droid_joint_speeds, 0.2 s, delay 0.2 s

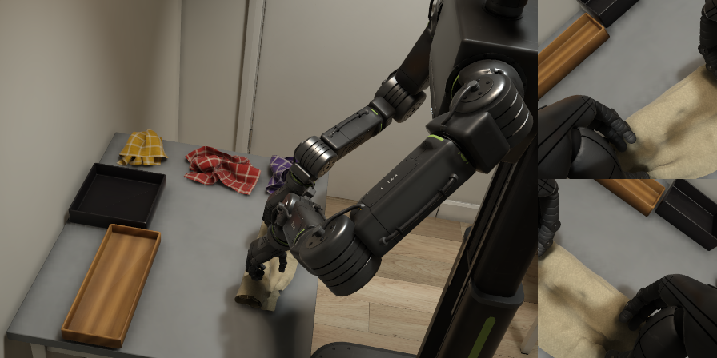R joints 10 20 -56 98 5 -73 65, 353 -25 67, -29 14 -94, 95 -7 -31, 30, tips 13 18 104, 18 61 105, 3 61 105, -11 61 102, -23 62 92. L joints 48 38 -103 102 23 -55 90, 365 102 67, -31 -10 -95, -95 6 31, 30, tips 12 -18 104, 18 -61 105, 3 -60 105, -11 -61 102, -23 -63 92. Torso joints 913. Base. Camera 336 1093 1111, 5 -78 -63, -98 -15 11

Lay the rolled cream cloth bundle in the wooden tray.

[-0.03, 0.17, 0.03, 0.22, 0.00, -0.02, -0.03, 0.61, -0.001, -0.006, 0.000, 0.000, 0.009, 0.000, 0.000, 0.009, 0.000, 0.000, 0.005, 0.000, -0.002, 0.008, 0.000, -0.03, -0.03, 0.02, 0.02, -0.18, -0.07, 0.09, 0.58, 0.004, 0.018, 0.000, 0.000, -0.010, 0.000, 0.000, -0.015, 0.000, 0.000, -0.015, 0.000, 0.001, -0.018, 0.000, 0.000, 0.000, 0.000, 0.00]
